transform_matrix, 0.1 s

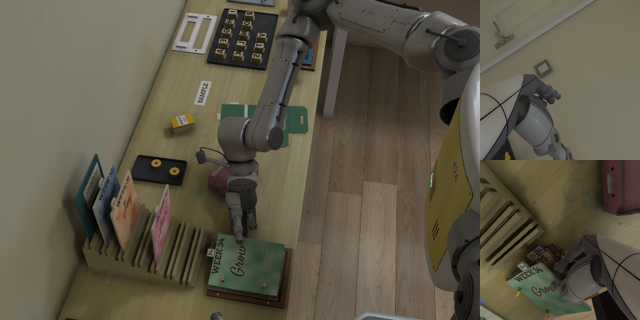R 476 -67 45, -24 92 -31, 1 -32 -95, 0, tips 18 44 133, 26 58 133, 6 57 130, -11 43 72. L 486 331 371, 79 -60 12, -61 -80 -2, 104, tips 9 10 133, 25 -112 135, 6 -113 135, -11 -113 131. Base. Camera 360 665 1176, 10 -64 -76, -98 -17 1
right matrix: 0.971 0.009 -0.240 0.476 0.230 -0.317 0.920 -0.067 -0.068 -0.948 -0.310 0.045; gripper: 0.000; thumb: 0.018 0.044 0.133; index: 0.026 0.058 0.133; middle: 0.006 0.057 0.130; ring: -0.011 0.043 0.072
left matrix: -0.108 -0.606 0.788 0.486 0.062 -0.795 -0.603 0.331 0.992 -0.016 0.123 0.371; gripper: 0.104; thumb: 0.009 0.010 0.133; index: 0.025 -0.112 0.135; middle: 0.006 -0.113 0.135; ring: -0.011 -0.113 0.131
base: 0.000 0.000 0.000

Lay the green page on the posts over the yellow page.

right matrix: 0.971 0.008 -0.241 0.476 0.218 -0.457 0.863 -0.066 -0.103 -0.890 -0.445 0.039; thumb: 0.024 0.078 0.115; index: 0.022 0.041 0.124; middle: 0.005 0.043 0.121
left matrix: -0.109 -0.606 0.788 0.486 0.062 -0.795 -0.604 0.331 0.992 -0.017 0.124 0.371
